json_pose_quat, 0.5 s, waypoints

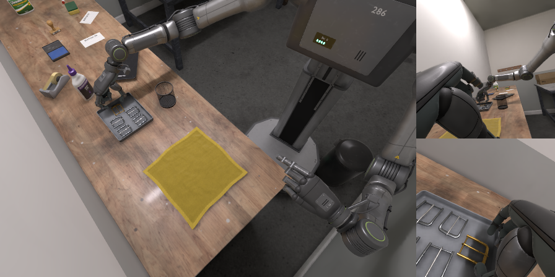R 683 -699 33, 8 14 -99, 97 -25 4, 36, tips 17 18 136, 18 93 137, 8 52 87, -12 49 75, -26 47 68. L 548 89 192, -36 -74 -57, -22 66 -72, 83, tips 18 13 147, 18 -124 148, 7 -52 88, -12 -48 79, -26 -46 71. Camera 896 51 846, -37 -31 -88, -62 78 -2
{"right": {"position": [0.683, -0.699, 0.033], "rotation": [0.031, -0.786, -0.612, -0.074], "gripper": 0.036, "thumb": [0.017, 0.018, 0.136], "index": [0.018, 0.093, 0.137], "middle": [0.008, 0.052, 0.087], "ring": [-0.012, 0.049, 0.075], "little": [-0.026, 0.047, 0.068]}, "left": {"position": [0.548, 0.089, 0.192], "rotation": [0.214, 0.022, -0.886, 0.412], "gripper": 0.083, "thumb": [0.018, 0.013, 0.147], "index": [0.018, -0.124, 0.148], "middle": [0.007, -0.052, 0.088], "ring": [-0.012, -0.048, 0.079], "little": [-0.026, -0.046, 0.071]}}

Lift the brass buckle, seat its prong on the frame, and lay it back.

{"right": {"position": [0.670, -0.703, 0.094], "rotation": [-0.093, -0.762, -0.614, -0.183], "gripper": 0.037, "index": [0.018, 0.094, 0.137], "middle": [0.008, 0.051, 0.089], "ring": [-0.012, 0.048, 0.079], "little": [-0.025, 0.047, 0.071]}, "left": {"position": [0.547, 0.089, 0.192], "index": [0.019, -0.124, 0.147], "middle": [0.007, -0.052, 0.089], "ring": [-0.011, -0.048, 0.079], "little": [-0.025, -0.046, 0.071]}}
